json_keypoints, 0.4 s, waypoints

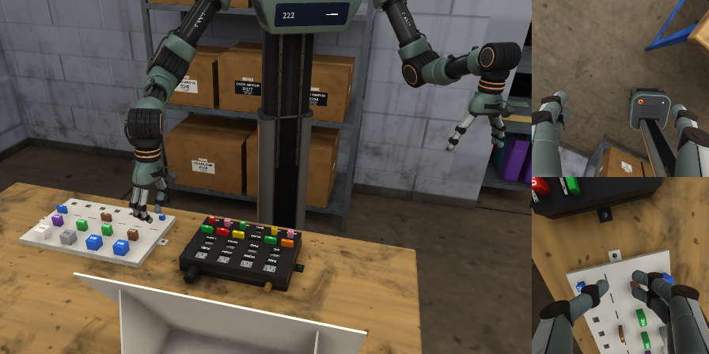R 461 -518 76, 6 -6 -100, 78 -63 8, 29, tips 0 -23 146, 12 23 146, -12 22 146. L 511 352 204, 0 0 -100, 0 -100 0, 126, tips 0 75 145, 12 -74 147, -12 -74 147. Base. Camera 1396 -466 678, -85 22 -48, 24 97 1
{"right": {"points": [453.8, -510.8, 195.7, 441.6, -502.4, 74.1, 479.4, -532.8, 78.0], "thumb": [0.0, -23.3, 145.5], "index": [11.5, 22.7, 146.4], "middle": [-11.5, 22.1, 146.5]}, "left": {"points": [511.0, 352.4, 324.1, 510.8, 279.2, 204.1, 510.9, 425.3, 204.0], "thumb": [0.0, 75.2, 145.4], "index": [11.5, -74.1, 146.5], "middle": [-11.5, -74.1, 146.5]}, "base": [0.0, 0.0, 0.000]}

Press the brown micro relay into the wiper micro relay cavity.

{"right": {"points": [452.9, -564.5, 172.5, 439.5, -556.9, 51.1, 481.1, -581.3, 54.6], "thumb": [0.0, -22.8, 144.8], "index": [11.5, 23.3, 146.3], "middle": [-11.5, 22.3, 146.9]}, "left": {"points": [511.2, 352.0, 323.9, 511.0, 278.8, 203.9, 511.1, 424.9, 203.8]}, "base": [-0.1, -0.1, 0.000]}
